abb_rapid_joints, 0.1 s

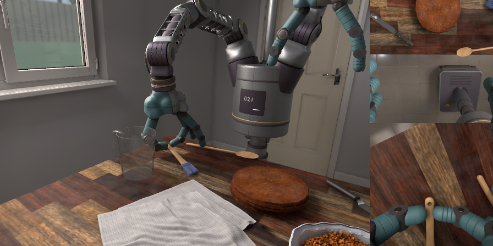R joints -4 79 10 45 -32 72 -133, 842 -49 884, -16 -3 -99, -90 42 13, 9, tips 0 -22 209, 37 125 232, 0 15 211, -37 125 232. L joints -3 25 -15 90 -15 63 87, 686 374 1218, 0 0 -100, 0 -100 0, 202, tips 0 120 232, 37 -117 234, 0 -117 234, -37 -117 234. Torso joints 194. Camera 1532 522 1251, -77 -56 -29, -59 81 1
T_ROB_R: MoveAbsJ [-3.8,78.6,9.8,45.2,-31.6,72.2,-132.8], vmax, fine, tool0;
T_ROB_R: g_MoveTo 8.7;
T_ROB_R: Set_thumb [0.0,-22.3,208.7];
T_ROB_R: Set_index [36.8,125.4,232.1];
T_ROB_R: Set_middle [0.0,14.7,210.8];
T_ROB_R: Set_ring [-36.8,124.8,232.2];
T_ROB_L: MoveAbsJ [-3.4,24.5,-14.8,90.0,-15.3,63.4,86.6], vmax, fine, tool0;
T_ROB_L: g_MoveTo 201.7;
T_ROB_L: Set_thumb [0.0,119.6,231.8];
T_ROB_L: Set_index [36.8,-116.9,234.5];
T_ROB_L: Set_middle [0.0,-116.9,234.5];
T_ROB_L: Set_ring [-36.8,-116.9,234.5];
Set_torso [194.4];

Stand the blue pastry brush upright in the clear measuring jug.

T_ROB_R: MoveAbsJ [-5.8,76.9,8.2,48.4,-30.8,73.7,-124.9], vmax, fine, tool0;
T_ROB_R: g_MoveTo 0.0;
T_ROB_R: Set_thumb [0.0,-13.4,203.9];
T_ROB_R: Set_index [36.9,124.7,232.4];
T_ROB_R: Set_middle [0.0,1.5,203.0];
T_ROB_R: Set_ring [-36.9,124.3,232.4];
T_ROB_L: MoveAbsJ [-3.4,24.5,-14.8,90.0,-15.3,63.3,86.6], vmax, fine, tool0;
